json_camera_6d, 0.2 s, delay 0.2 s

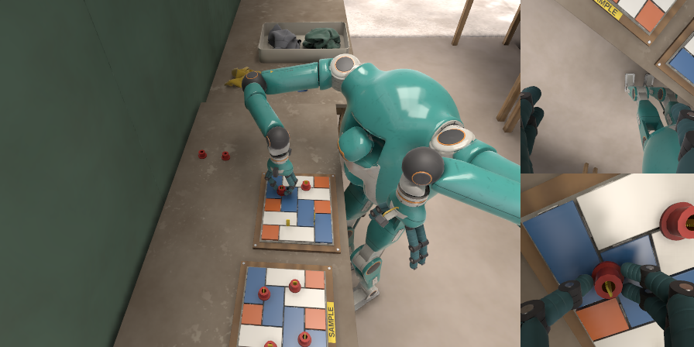R 77 52 1260, 9 69 72, 91 23 -34, 27, tips 0 -23 146, 12 22 147, -12 22 146. L 315 148 822, 5 69 72, -46 -62 63, 126, tips 0 75 145, 12 -74 147, -12 -74 147. Base. Camera 995, -5 -69 -72
{"right": {"position": [0.077, 0.052, 1.260], "rotation": [0.400, -0.684, 0.610, 0.912, 0.231, -0.339], "gripper": 0.027, "thumb": [0.000, -0.023, 0.146], "index": [0.012, 0.022, 0.147], "middle": [-0.012, 0.022, 0.146]}, "left": {"position": [0.315, 0.148, 0.822], "rotation": [-0.886, 0.366, -0.285, -0.461, -0.622, 0.633], "gripper": 0.126, "thumb": [0.000, 0.075, 0.145], "index": [0.012, -0.074, 0.147], "middle": [-0.012, -0.074, 0.147]}, "base": [0.000, 0.000, 0.000]}

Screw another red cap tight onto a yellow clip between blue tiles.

{"right": {"position": [0.076, 0.053, 1.259], "rotation": [-0.406, -0.630, 0.662, 0.910, -0.349, 0.225], "gripper": 0.027, "thumb": [0.000, -0.023, 0.146], "index": [0.012, 0.021, 0.147], "middle": [-0.012, 0.022, 0.146]}, "left": {"position": [0.315, 0.149, 0.822], "rotation": [-0.886, 0.366, -0.285, -0.461, -0.622, 0.633], "gripper": 0.126, "thumb": [0.000, 0.075, 0.145], "index": [0.012, -0.074, 0.147], "middle": [-0.012, -0.074, 0.147]}, "base": [0.000, 0.000, 0.000]}
